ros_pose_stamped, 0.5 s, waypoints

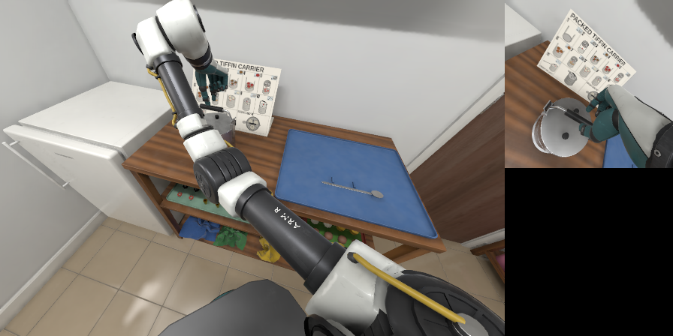R 676 -155 247, -2 1 -100, 76 -65 -2, 15, tips 15 26 124, 15 68 126, 6 43 74, -10 40 66, -22 39 59. Base. Head -25 40. Camera 137 -38 507, 60 -32 -73, -42 -91 6
pose: {position: {x: 0.6757, y: -0.1549, z: 0.2470}, orientation: {x: -0.908, y: -0.419, z: 0.005, w: 0.009}}
gripper: {position: 0.0147}
thumb: {thumb_x: 0.0152, thumb_y: 0.0260, thumb_z: 0.1244}
index: {index_x: 0.0152, index_y: 0.0681, index_z: 0.1259}
middle: {middle_x: 0.0062, middle_y: 0.0433, middle_z: 0.0740}
ring: {ring_x: -0.0099, ring_y: 0.0400, ring_z: 0.0656}
little: {little_x: -0.0217, little_y: 0.0391, little_z: 0.0592}
base: {forward: 0.0000, left: 0.0000, turn_left: 0.000}
head: {pan: -0.439, tilt: 0.699}

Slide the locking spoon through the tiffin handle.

pose: {position: {x: 0.6749, y: -0.1547, z: 0.2894}, orientation: {x: -0.908, y: -0.419, z: 0.005, w: 0.009}}
gripper: {position: 0.0146}
thumb: {thumb_x: 0.0151, thumb_y: 0.0261, thumb_z: 0.1244}
index: {index_x: 0.0147, index_y: 0.0686, index_z: 0.1259}
middle: {middle_x: 0.0063, middle_y: 0.0433, middle_z: 0.0744}
ring: {ring_x: -0.0099, ring_y: 0.0401, ring_z: 0.0655}
little: {little_x: -0.0210, little_y: 0.0389, little_z: 0.0584}
